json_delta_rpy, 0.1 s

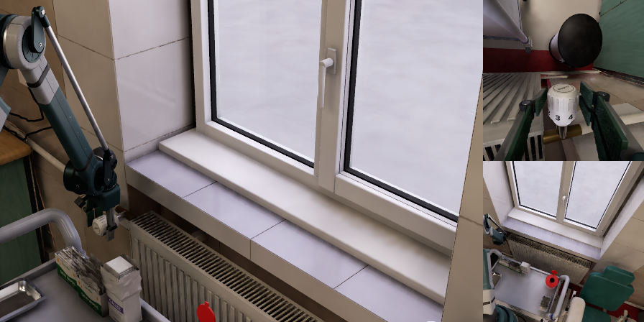R 774 494 807, 6 27 -96, -1 96 27, 77. Camera -235 -1253 2148, 60 64 -49, 73 -69 -1

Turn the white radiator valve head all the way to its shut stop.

{"arm": {"position": {"x": -0.1, "y": -0.8, "z": -0.3}, "rotation": {"roll": -4.2, "pitch": 0.0, "yaw": -0.2}}}
